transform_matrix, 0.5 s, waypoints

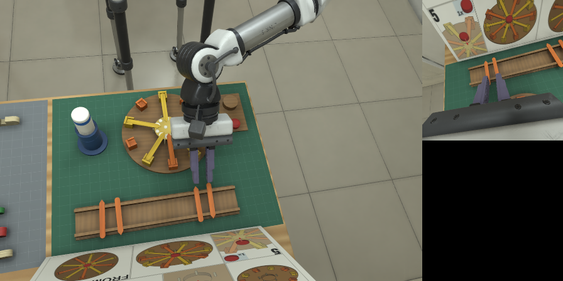R 793 -133 67, 65 -13 -75, -20 -98 -1, 16. Camera 980 -266 694, -36 25 -90, 35 93 12
matrix: 0.734 -0.203 0.648 0.793 -0.157 -0.979 -0.128 -0.133 0.661 -0.008 -0.751 0.067; gripper: 0.016

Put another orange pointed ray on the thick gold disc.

matrix: 0.765 -0.215 0.607 0.823 -0.168 -0.977 -0.134 -0.121 0.621 0.000 -0.784 0.050
